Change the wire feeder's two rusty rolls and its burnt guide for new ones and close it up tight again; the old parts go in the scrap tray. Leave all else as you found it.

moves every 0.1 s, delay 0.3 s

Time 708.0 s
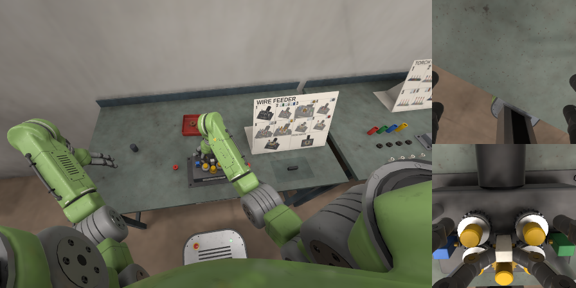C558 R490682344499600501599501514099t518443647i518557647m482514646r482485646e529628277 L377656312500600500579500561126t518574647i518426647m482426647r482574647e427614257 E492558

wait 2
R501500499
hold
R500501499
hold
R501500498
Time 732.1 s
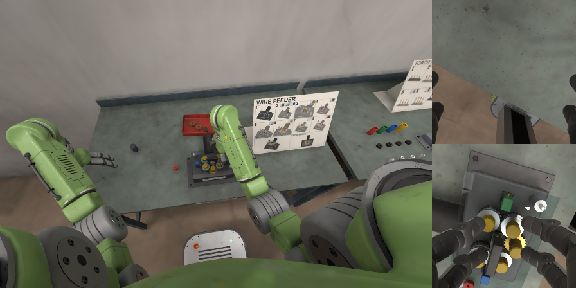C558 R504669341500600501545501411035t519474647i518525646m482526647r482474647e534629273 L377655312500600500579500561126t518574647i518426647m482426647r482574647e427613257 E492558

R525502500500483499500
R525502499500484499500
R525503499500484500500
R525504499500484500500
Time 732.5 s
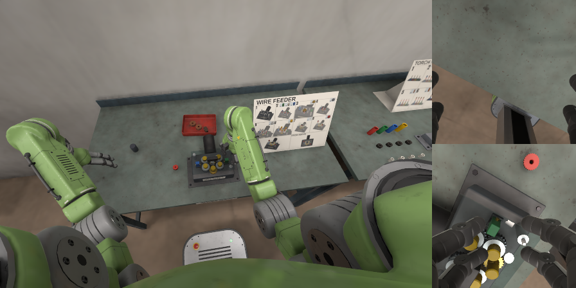C558 R514671341499600501566501425035t519474647i518525646m482526647r482474647e538628270 L377655312500600500579500561126t518574647i518426647m482426647r482574647e427613257 E492558

R525505498501484500500
R524507498501485500500
R519515497500488499500
R513524497500492499500
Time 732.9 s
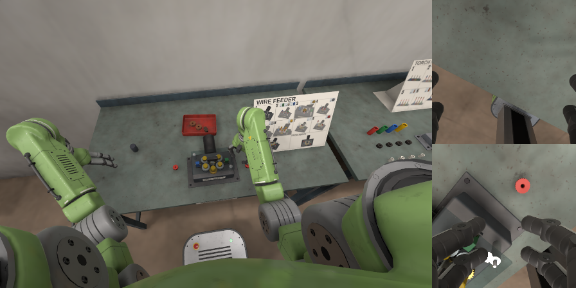C558 R525672341499600501583501444035t519474647i518525646m482526647r482474647e540628268 L377655312500600500579500561126t518574647i518426647m482426647r482574647e427613257 E492558

R510529498500495500500
R508531499500496500500
R505532498
R502531498501499500500
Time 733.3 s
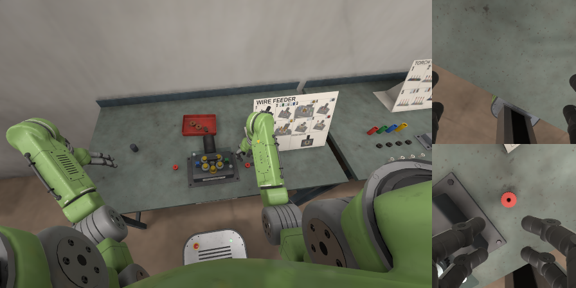C558 R533679341500600501591501460035t519474647i518525646m482526647r482474647e542629265 L377655312500600500579500561126t518574647i518426647m482426647r482574647e427614257 E492558

R501525498
R501518499
R500509499
R500503499
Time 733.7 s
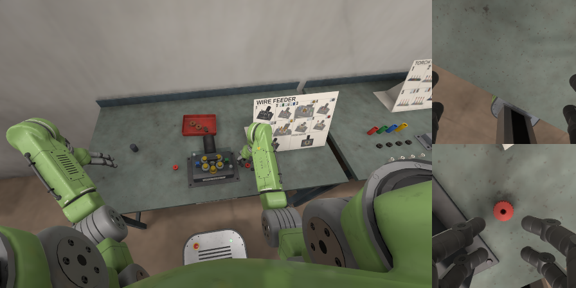C558 R535693340499600500593501463035t519474647i518525646m482526647r482474647e542634264 L377655312500600500579500561126t518574647i518426647m482426647r482574647e427613257 E492558

hold
hold
hold
hold
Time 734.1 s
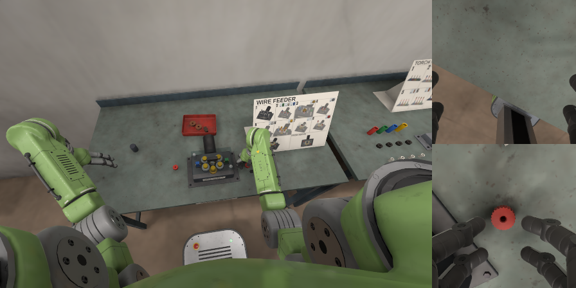C558 R535698340499600501593501463035t519474647i518525646m482526647r482474647e542635263 L377655312500600500579500561126t518574647i518426647m482426647r482574647e427613257 E492558

hold
R500498499
R500497500
hold
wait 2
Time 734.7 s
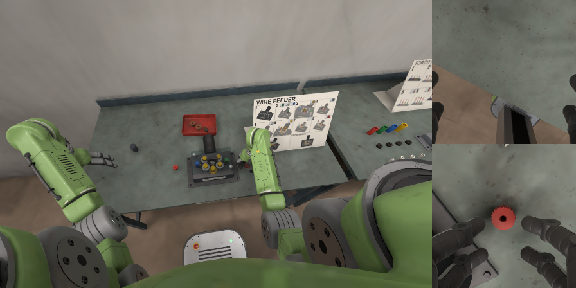C558 R535698340499600501593501463035t519474647i518525646m482526647r482474647e542635263 L377655312500600500579500561126t518574647i518426647m482426647r482574647e427613257 E492558

R500503498
R500507498
R500509499
R500508500
R500507500
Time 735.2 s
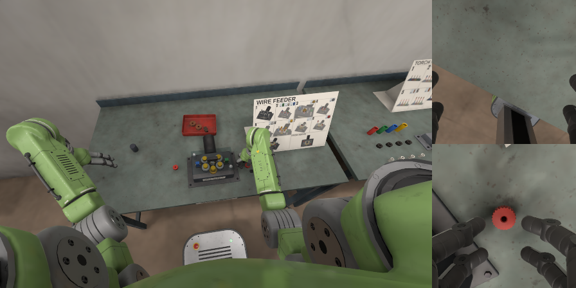C558 R535698340499600501593501463035t519474647i518525646m482526647r482474647e542635263 L377655312500600500579500561126t518574647i518426647m482426647r482574647e427613257 E492558

R501505499
R501503499
R501503499
hold
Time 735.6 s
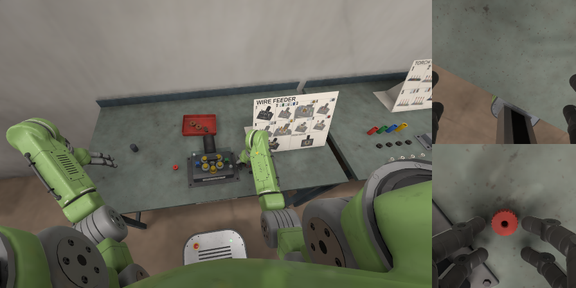C558 R535702341499600501593501463035t519474647i518525646m482526647r482474647e542636263 L377655312500600500579500561126t518574647i518426647m482426647r482574647e427613257 E492558

R501500498
hold
hold
hold
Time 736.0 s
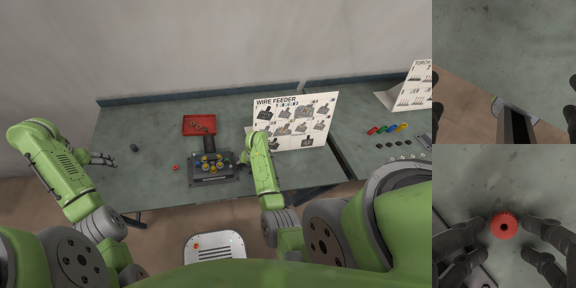C558 R535703341499600501593501463035t519474647i518525646m482526647r482474647e542636263 L377655312500600500579500561126t518574647i518426647m482426647r482574647e427613257 E492558

Rt500505500i500496501m500494500r500506500
hold
Rt500505500i500495500m500494500r500506500
Rt500505500i500494500m500494500r500506500
Rt500505500i500494500m500494500r500506500
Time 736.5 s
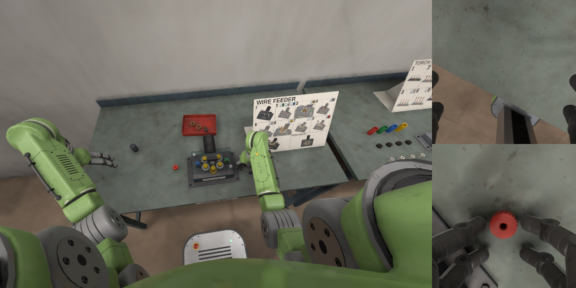C558 R535703340499600501593501463031t519477647i518524647m482523647r482477647e542636263 L377655312500600500579500561126t518574647i518426647m482426647r482574647e427613257 E492558

Rt499500500i500499500m500494500r500506500
Rt500499499m500494499r500506499
Rm500494500r500506500
Rm500494500r500505500
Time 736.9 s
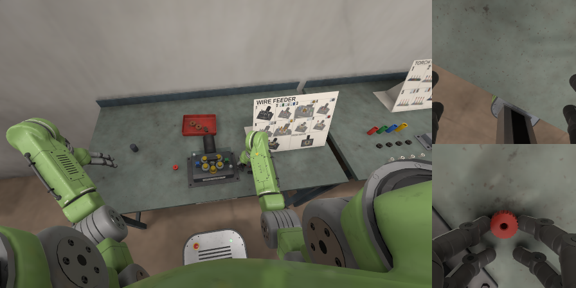C558 R535703340499600501593501463023t519481647i518520648m482516647r482484647e542636263 L377655312500600500579500561126t518574647i518426647m482426647r482574647e427614257 E492558

Rm500495500r500505500
Rt500499501m500494500r500506500
Rt500506499i500489497m500491496r500509496
Rt500521491i500469485m500472482r500527483
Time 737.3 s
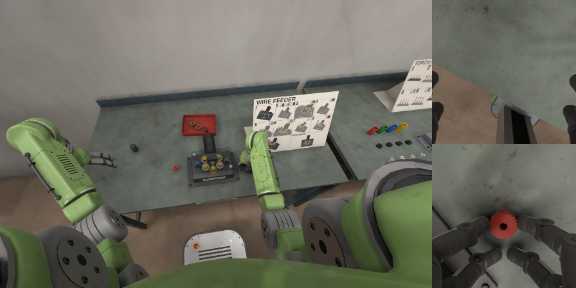C558 R535703340499600501593501463025t518479646i518520647m482509647r482490647e542636263 L377655312500600500579500561126t518574647i518426647m482426647r482574647e427613257 E492558

Rt500533482i500455471m500458466r500541467
Rt500536478i500452465m500456461r500544462
Rt500535479
Rt500534480i500452466m500457462
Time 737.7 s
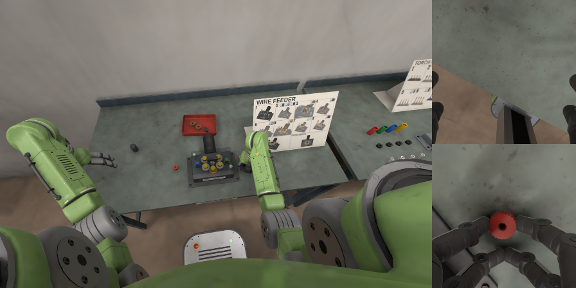C558 R535703340499600501593501463020t518481646i518517646m482505646r482495645e542636263 L377655312500600500579500561126t518574647i518426647m482426647r482574647e427613257 E492558

hold
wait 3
R501493500
R501485500
R500477499500495500500
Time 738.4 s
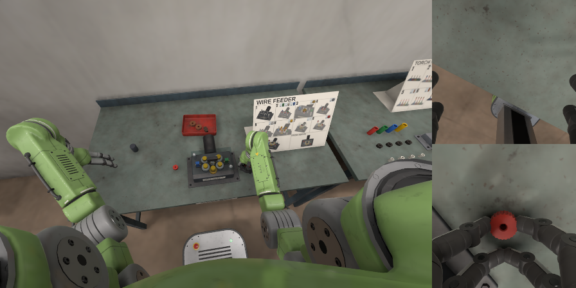C558 R535703340499600501593501463019t519482645i518517646m482504645r482495645e542636263 L377655312500600500579500561126t518574647i518426647m482426647r482574647e427613257 E492558

R499470499500490500500
R500467499500488500500
R500467499500487500500
R498469499499486499500
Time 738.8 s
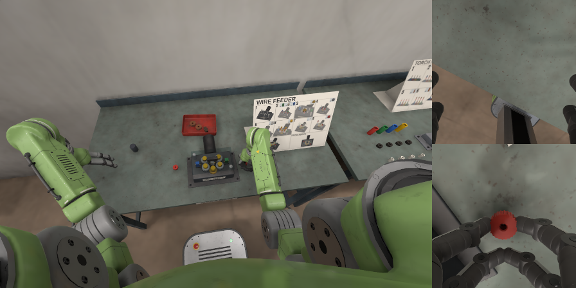C558 R535696340499600501595501468019t519482645i518517646m482504645r482495645e542635263 L377655312500600500579500561126t518574647i518426647m482426647r482574647e427613257 E492558

R495473498499485499500
R493479495499484500500
R491484492500484500500
R490486492500484500500
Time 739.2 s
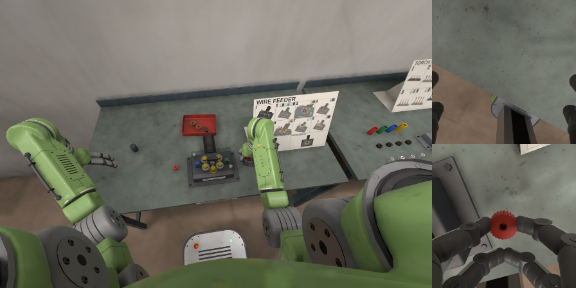C558 R534682340500600501599500488019t519482645i518517646m482504645r482495645e542631264 L377655312500600500579500561126t518574647i518426647m482426647r482574647e427613257 E492558

R490487493499484500500
R490487493499484500500
R489488492500484500500
R485492489500484500500
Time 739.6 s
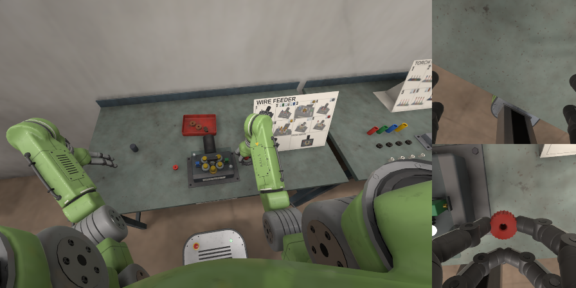C558 R530675337500600501599500512019t519482645i518517646m482504645r482495645e542627262 L377655312500600500579500561126t518574647i518426647m482426647r482574647e427613257 E492558

R480496487500484501500
R476498485500484501500
R477500484500485500500
R485505489500490500500
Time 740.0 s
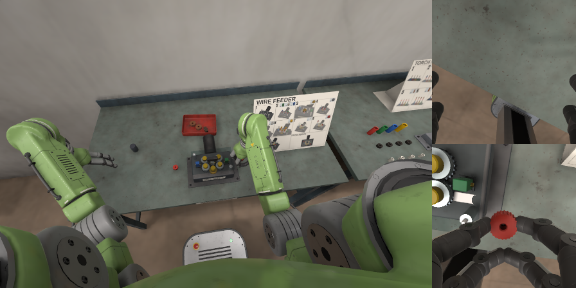C558 R523671334500600501593500536019t519482645i518517646m482504645r482495645e541624260 L377655312500600500579500561126t518574647i518426647m482426647r482574647e427613257 E492558

R493509495499496501500
R498507499
R501502500
hold
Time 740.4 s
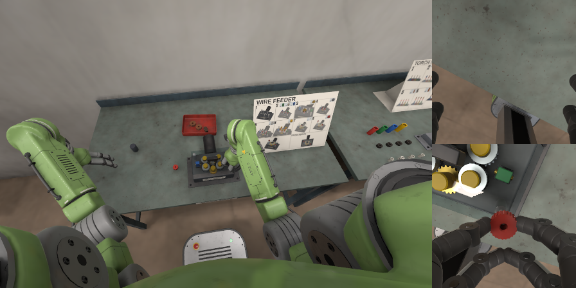C558 R515672329500600501585500552019t519482645i518517646m482504645r482495645e542624257 L377655313500600500579500561126t518574647i518426647m482426647r482574647e427613258 E492558

hold
hold
R500500499
R500502500
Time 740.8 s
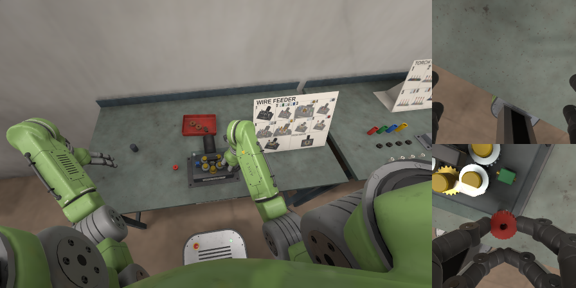C558 R515673328499600500585501552019t519482645i518517646m482504645r482495645e541625257 L377655312500600500579500561126t518574647i518426647m482426647r482574647e427613257 E492558

R500503500
hold
R501501499
hold
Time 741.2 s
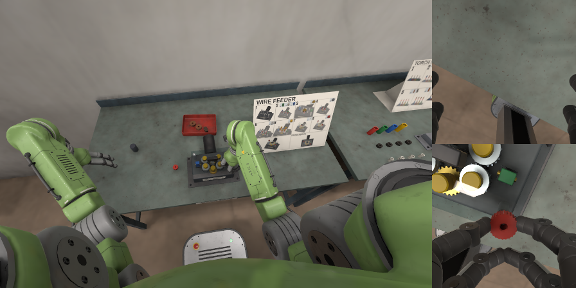C558 R515674329499600500585501552019t519482645i518517646m482504645r482495645e541625258 L377655312500600500579500561126t518574647i518426647m482426647r482574647e427614258 E492558

R501501499
hold
hold
R500500499
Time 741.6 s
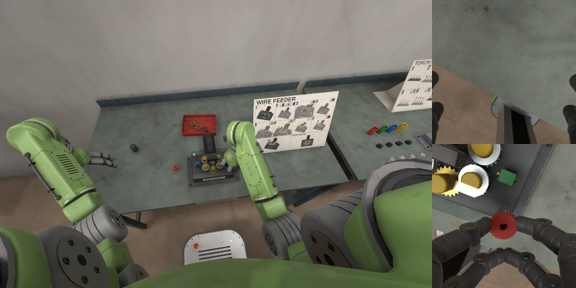C558 R515675329499600500585501552019t519482645i518517646m482504645r482495645e541625257 L377655312500600500579500561126t518574647i518426647m482426647r482574647e427613257 E492558

R500501499
R501501499
R501501499
R501499499
hold
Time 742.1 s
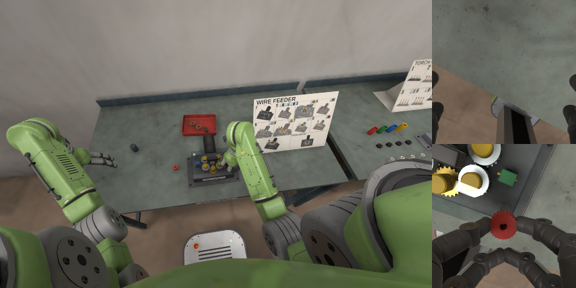C558 R515675329499600500585501552019t519482645i518517646m482504645r482495645e541626257 L377655312500600500579500561126t518574647i518426647m482426647r482574647e427613257 E492558

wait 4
R500499498500507500500
R499499497500516500500
R497499497501526500500
R496499497501533500500
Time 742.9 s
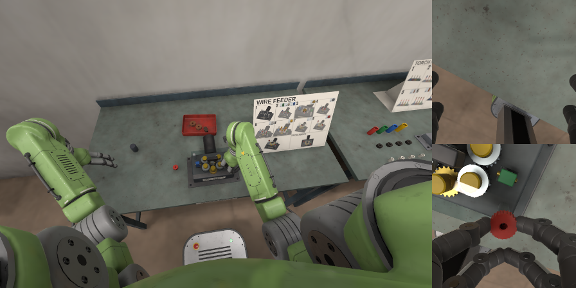C558 R515675329499600500585501552019t519482645i518517646m482504645r482495645e541626257 L377655312500600500579500561126t518574647i518426647m482426647r482574647e427613257 E492558

R495499498500536500500
R495499499500537500500
R495499500500537501500
R495499501500536501500
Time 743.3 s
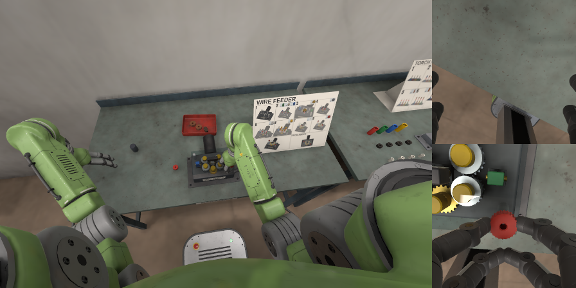C558 R513675328500600501598500519019t519482645i518517646m482504645r482495645e541627257 L377655312500600500579500561126t518574647i518426647m482426647r482574647e427613257 E492558

R495499501500536500500
R495499502500537500500
R496499502500537500500
R497499502500536500500t500533481i500452465
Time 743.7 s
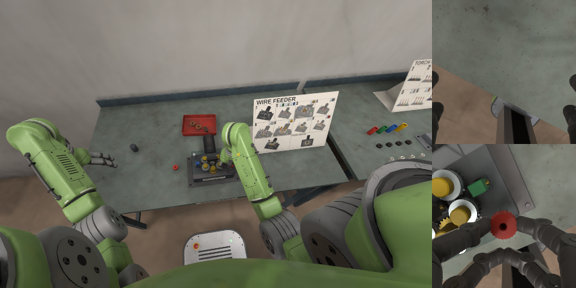C558 R511675329500600501594501465019t519482645i518517646m482504645r482495645e540630259 L377655312500600500579500561126t518574647i518426647m482426647r482574647e427613257 E492558

R497500503500536500500
R498499504500537500500
R498499504501537500500
R499499504501536500500
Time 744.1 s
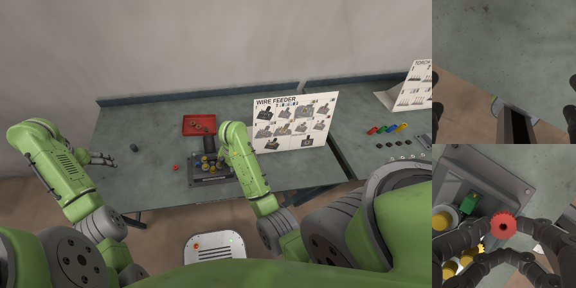C558 R509675330501600501561500421019t519482645i518517646m482504645r482495645e539632261 L377655312500600500579500561126t518574647i518426647m482426647r482574647e427613257 E492558

R500499504500536500500
R500499504500536500500
R501499504500537500500
R502499504500537500500
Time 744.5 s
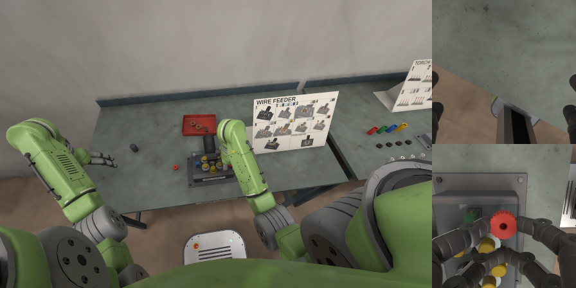C558 R508675332501600501511501401019t519482645i518517646m482504645r482495645e538634264 L377655312500600500579500561126t518574647i518426647m482426647r482574647e427613257 E492558

R503499504500537500500
R504499503500536500500e500499504
R505500503500536500500
R505500503500536500500
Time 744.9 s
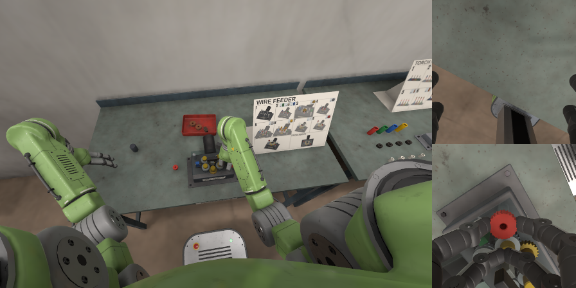C558 R509675334501600500457500410019t519482645i518517646m482504645r482495645e537636266 L377655312500600500579500561126t518574647i518426647m482426647r482574647e427613257 E492558

R506500502500536500500e501501502
R506500501500537500500
R506500500500537500500e501499499
R506500499500536500500
